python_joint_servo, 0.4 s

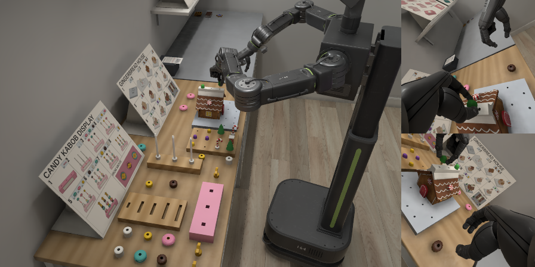R joints 89 51 -99 119 56 -55 52, 499 -118 163, 0 0 -100, 88 47 0, 30, tips 13 18 104, 20 60 105, 6 61 105, -8 34 55, -18 33 50. L joints 81 45 -83 107 73 -56 18, 533 85 190, 1 0 -100, -69 73 -1, 6, tips 13 -26 104, 13 -51 106, 6 -38 56, -9 -35 50, -18 -34 45. Torso joints 738. Base. Camera 37 1373 969, 33 -71 -62, -91 -41 -1
right.servo_j([1.546, 0.895, -1.735, 2.080, 0.971, -0.956, 0.901])
right.gripper.move(0.030)
right.move_thumb(0.013, 0.018, 0.104)
right.move_index(0.020, 0.060, 0.105)
right.move_middle(0.006, 0.061, 0.105)
right.move_ring(-0.008, 0.034, 0.055)
right.move_little(-0.018, 0.033, 0.050)
left.servo_j([1.405, 0.784, -1.457, 1.860, 1.266, -0.969, 0.311])
left.gripper.move(0.006)
left.move_thumb(0.013, -0.026, 0.104)
left.move_index(0.013, -0.051, 0.106)
left.move_middle(0.006, -0.038, 0.056)
left.move_ring(-0.009, -0.035, 0.050)
left.move_little(-0.018, -0.034, 0.045)
torso.move(0.738)
base.move(0.000, 0.000, 0.000)

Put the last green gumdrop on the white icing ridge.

left.servo_j([1.392, 0.781, -1.464, 1.849, 1.261, -0.965, 0.303])
left.gripper.move(0.000)
left.move_thumb(0.014, -0.031, 0.103)
left.move_index(0.014, -0.046, 0.104)
left.move_ring(-0.009, -0.035, 0.049)
